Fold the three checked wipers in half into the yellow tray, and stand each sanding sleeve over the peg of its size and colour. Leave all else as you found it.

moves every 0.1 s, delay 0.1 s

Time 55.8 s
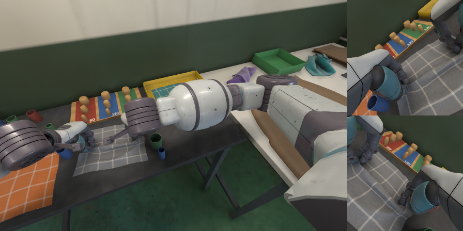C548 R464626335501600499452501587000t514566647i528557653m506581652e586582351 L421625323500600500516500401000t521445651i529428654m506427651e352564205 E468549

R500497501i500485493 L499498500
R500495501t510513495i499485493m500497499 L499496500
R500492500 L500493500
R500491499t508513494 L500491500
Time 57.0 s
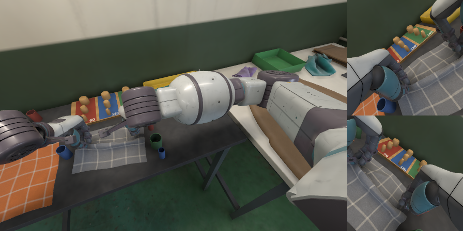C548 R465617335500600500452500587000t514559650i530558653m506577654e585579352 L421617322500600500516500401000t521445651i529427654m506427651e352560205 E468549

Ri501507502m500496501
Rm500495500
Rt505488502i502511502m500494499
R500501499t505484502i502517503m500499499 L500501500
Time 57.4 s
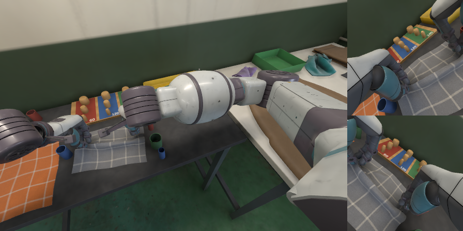C548 R465617335500600500452500587000t515556651i530558653m506572655e585579352 L421617322500600500516500401000t521445651i529427654m506427651e352560205 E468549

R500501498t505482501i502514501m500504499
R500501498t503485501i501517501m500509500 L500502500
R500501498t501488501i500515500m500511501 L500502500
Rt501489501i499515500m500511501 L500502500
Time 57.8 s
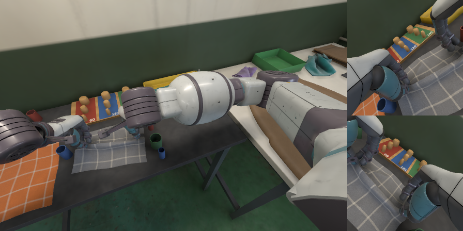C548 R465617335500600500452500587022t520536653i532579656m506579654e585580352 L421617322500600500516500401000t521445651i529427654m506427651e352561205 E468549

R501501499t501489500i499512499m500511500 L500502500
R501502498t501491500i499508499m500509500 L500502499
L500502499501500500500
R500501498t501498500i499502500 L500502500
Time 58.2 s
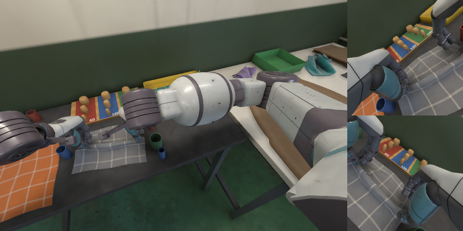C548 R465618334500600500452500587045t521525653i531591655m506591655e585580352 L421618322500600500516500401000t521445651i529427654m506427651e352561204 E468549

R500501498 L500502500
Ri499500500 L500502500
R500501499501500500500
R500501498 L500502500
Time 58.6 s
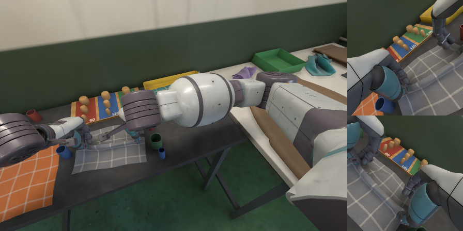C548 R465618333500600500452500587046t521525653i530591655m506591655e585580352 L421619322500600500516500401000t521445651i529427654m506427651e352561204 E468549

R500501498
R500501499
hold
hold
hold
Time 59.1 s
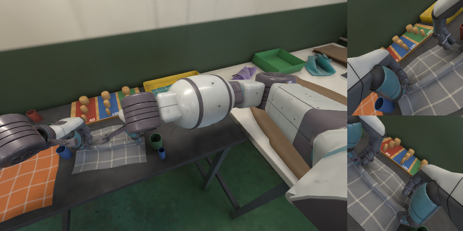C548 R465618333500600501452499587046t521525653i530591655m506591655e584581352 L421619322500600500516500401000t521445651i529427654m506427651e352562204 E468549

R500502500 L499501500
R500504500 L500503500
R500507500 L500506500
R500508500 L500507500
R500509500 L500507500
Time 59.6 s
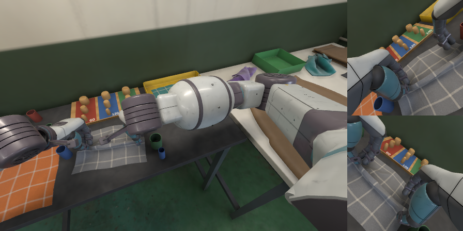C548 R465621333500600501452499587046t521525653i530591655m506591655e585582351 L421621322500600500516500401000t521445651i529427654m506427651e352563204 E468549

R500509500 L500507500
R500509500 L500508499
R500509500 L500508499
R500508500 L500506500
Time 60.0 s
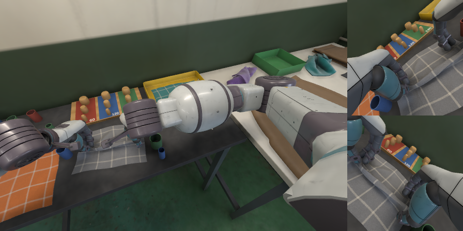C548 R465624333500600501452499587046t521525653i530591655m506591655e586584350 L421624322500600500516500401000t521445651i529427654m506428651e352564203 E468549

R500505500 L500504500
L500502500
hold
hold
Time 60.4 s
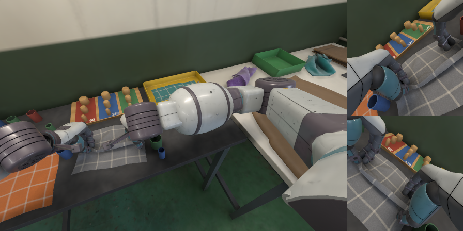C548 R465626333500600501452499587046t521525653i530591655m506591655e586584350 L421625322500600501516501401000t521445651i529427654m506427651e353565204 E468549

hold
Rt500496501i500504500m500504500 Lt503484493i500516495m500498501
Rt500491501i500509500m500509500 L500502499t501509501i500495500m500484503
Rt500486500i500514499m500514499 Lt501536504i500476502m500468504
Rt500480500i500512500m500516499 L501501498t501546503i500468501
Rt500476499i500510500m500514499 Lt500544501i500466501m500479501
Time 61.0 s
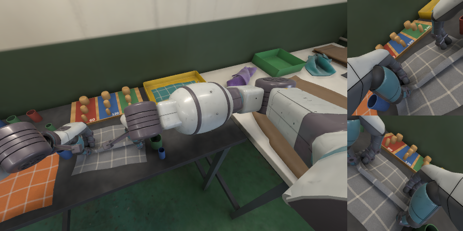C548 R465626333500600501452499588067t521517653i530604654m506605654e586584350 L421625322500600501516501401043t522470654i529411656m506401655e353565203 E468549

R501502499t500475498i500509500m500509500 L500502498t500535497i500468497m500483499
Rt500476497i500509500m500507501 Lt500524496i500477496m500486499
Rt501479497i500511500m500509501 L500502499t499505499i500483496m500487499
Rt500493500i500512500m500513501 L500501499t499494501i500493498
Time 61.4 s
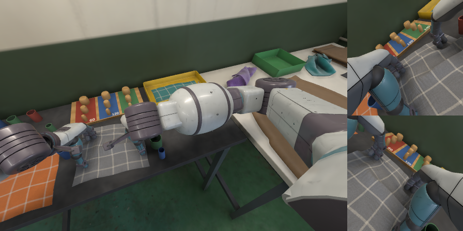C548 R465626333500600501452499587106t522488651i530616655m506613654e586585350 L421625321500600501516501401103t522505651i530378652m506385654e352565203 E468549

Rt500501502i500511500m500518500 L500501499t500490502i500508502
Rt500503501i500508499m500520499 Li500513503m500499500
Rt500502501m500517499 L500501499m500502501
Rm500511499 Lt500492500i500509501
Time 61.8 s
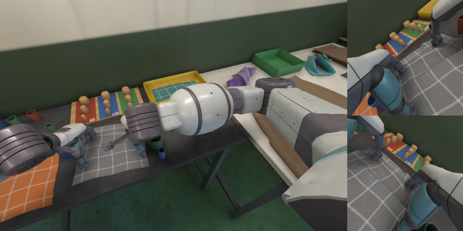C548 R465626333500600501452499587119t522487652i530625655m506634654e586585350 L421625320500600501516501401091t521496653i530387654m506383653e352565202 E468549

Rm500505499 L500501499t501482500i500512501m500507501
Ri500505498m500498500 L501501499t501476499i500515500m500510500
Ri500506498m500492501 L501501498t501482499i500511500m500510500
Rt500502500i500503499m500492501 Lt500490499m500509499
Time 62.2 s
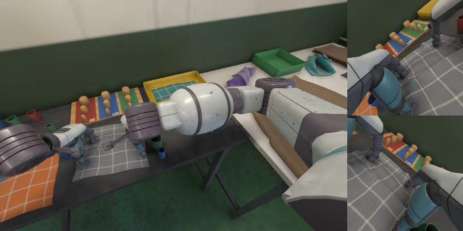C548 R465626333500600501452499587119t522488652i530624655m506635654e586585350 L421625320500600500516500401060t522477653i530402655m506392654e352565202 E468549

Rt500506502i500499500m500493501 L500501499t500496500i500504500m500508500
Rt500510503i500495501m500492501 Lt499500500m500507500
Rt500507502i500498500 L501501498t500501500
Rt500504501i500502499m500496500 Lm500503500
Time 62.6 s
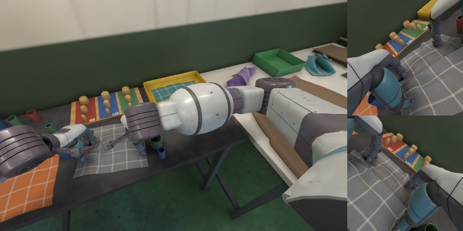C548 R465626333499600501452499587110t522493654i529618657m506627655e586584350 L422625319500600501516501401052t522475653i529404655m506400654e352565202 E468549

Rt499500500 L500501498
Rt500499500i500505499 L500501498t500506501i500498500m500502501
Rt500499500i500506498 Lt499510501i500494500m500498501
L501501499t499512501i500490500m500494501
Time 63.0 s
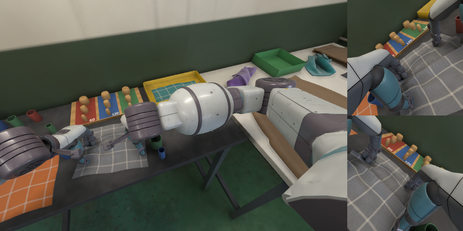C548 R465626333499600501452499587110t521492654i529620656m506626654e586584350 L422625319500600501516501401058t522480653i530402655m506401655e352565201 E468549

Rt500498499m500501500 Lt500512500i500488500m500489500
L501501499t500512500i500491500m500486500
R501502499 L500501499t501511499m500486499
Ri501504498m500499500 L500501499t500505500
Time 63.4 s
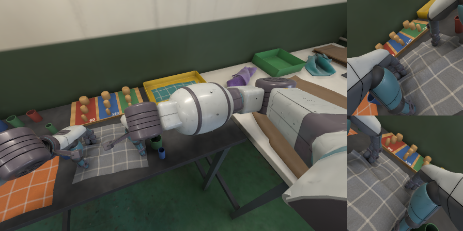C548 R465626333499600501452499587112t521491653i529620656m506627654e586584350 L422625318500600501516501401084t521494653i530390655m506389654e352565201 E468549

L500501499t500501500m500494500e499496500
R500501500 Lt500499500
Ri500503498 Lm500499500
Lm500501500
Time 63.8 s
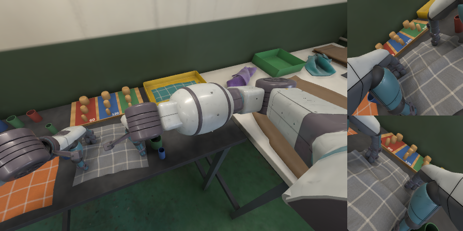C548 R465626333499600501452499587112t522491653i529620656m506627654e586584350 L422625318500600501516501401088t521495653i530390655m506384654e352564201 E468549

Lm500502500
Lm500503501
R500501499500500500500 L500500500501501500500m500504501
R500501499501500501500 L500500499502501500500m500504501
R500500499503500501500e501498501 L500500499503500500500m500504500
R501499499504500502500 L501500499504500501500
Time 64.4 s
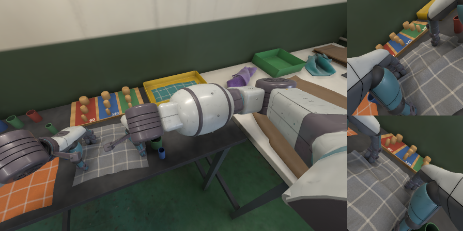C548 R465626333498600503452497587110t521491653i529618657m506626654e586584350 L422625318500600503515503401085t522495653i530390655m506389655e352565199 E468549

R501500499504500502500 L501500499504500501500m500501500
R501501498503500502500t500497499i501510497m500502500 L501500498504500500500
R501501496t500496499 L501501496503500500500
R502502493t500495499m500502500 L501502495
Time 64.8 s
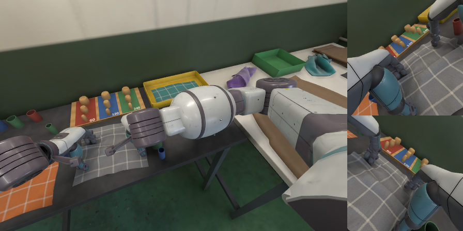C548 R465625332496600506452492587113t521491653i530621656m506627654e587585350 L422625317499600508515508401083t521493653i530390655m506390655e352565197 E468549

R503502492501500500500 L502502494
R503502492t501496498 L502503493
R502502492 L502503492
R502502491 L503502492t501506500
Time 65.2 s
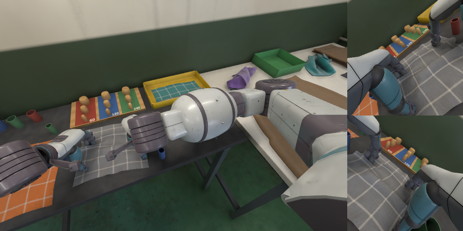C548 R466625329496600507452492587116t521489652i530623656m506628654e587586349 L423625315499600508515508402079t521489653i530390655m506390655e352565195 E468549

R502502491 L503502492t501508500
R503501492t502498500 L503502493t501508500
R503501492t502500500 L502503493t501508500
R502501493t502502501 L502503493t501508500
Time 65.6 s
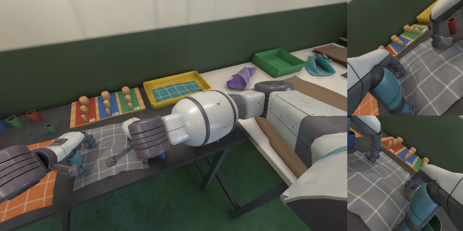C548 R468625326496600507452492587117t522488651i530623656m506628654e586587348 L424625312499600508515508401082t521492653i530390655m506390655e352566193 E468549

R502501493t502503501 L502503493
R502501494e499500501 L502503494t501508500
R501501494t502501500 L502503495t502508499
R501502496t503499500 L501503495t502509499
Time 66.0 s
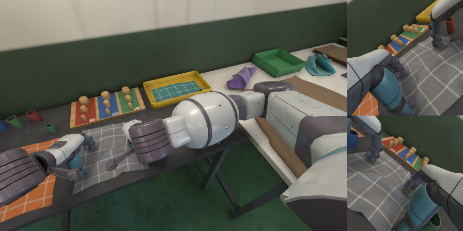C548 R468625323496600507452492587110t521495653i530623656m506628654e586587349 L425624310499600508515508401083t521493654i530390655m506390655e352566192 E468549

hold
R500502499 Lt501508499
hold
R500502499
L501502499
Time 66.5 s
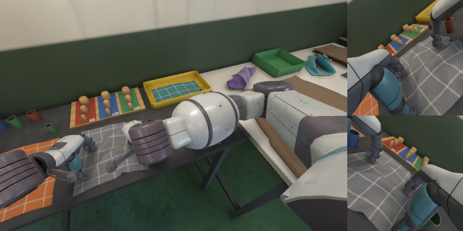C548 R469625323496600507451492587108t522497653i530623656m506628654e586587349 L425624310499600508515508401087t522497653i530390655m506390655e352566191 E468549

Rt503497499
Lt500505500
Rt504496499 Lt500504500
Lt500503500
hold
Rt503497500
Lt500502500
hold
hold
Lt500501500
Lt500501499
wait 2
